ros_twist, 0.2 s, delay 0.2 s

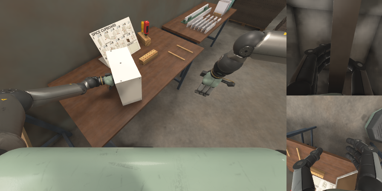R 504 -352 203, 25 -9 -97, -86 43 -26, 63, tips 0 -41 145, 23 40 147, 0 40 147, -23 39 147. L 643 131 134, 34 -93 -12, 94 34 -1, 9, tips 0 15 144, 23 -11 147, 0 -12 147, -23 -12 146. Base. Head 0 57. Camera 125 -1 696, 54 0 -84, 0 -100 0

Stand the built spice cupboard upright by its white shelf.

right_twist: {linear: {x: 0.001, y: 0.003, z: 0.001}, angular: {x: 0.00, y: 0.00, z: 0.00}}
right_gripper: {position: 0.063}
right_thumb: {thumb_x: 0.000, thumb_y: 0.000, thumb_z: 0.000}
right_index: {index_x: 0.000, index_y: 0.000, index_z: 0.000}
right_middle: {middle_x: 0.000, middle_y: 0.000, middle_z: 0.000}
right_ring: {ring_x: 0.000, ring_y: 0.000, ring_z: 0.000}
left_twist: {linear: {x: -0.001, y: 0.005, z: 0.054}, angular: {x: 0.00, y: 0.00, z: 0.00}}
left_gripper: {position: 0.000}
left_thumb: {thumb_x: 0.000, thumb_y: 0.000, thumb_z: 0.000}
left_index: {index_x: 0.000, index_y: 0.000, index_z: 0.000}
left_middle: {middle_x: 0.000, middle_y: 0.000, middle_z: 0.000}
left_ring: {ring_x: 0.000, ring_y: 0.000, ring_z: 0.000}
cmd_vel: {linear: {x: 0.000, y: 0.000}, angular: {z: 0.00}}
head: {pan: 0.00, tilt: 0.00}
